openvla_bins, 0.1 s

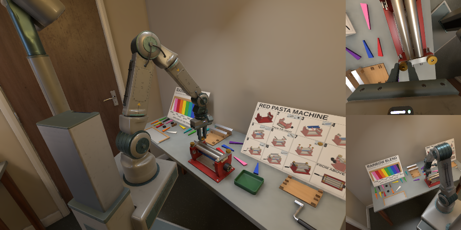R 164 124 875, 13 91 39, -89 28 -37, 22. Base. Camera 1371, -13 -92 -38

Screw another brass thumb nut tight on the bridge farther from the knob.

128 128 128 133 170 146 0 128 128 128
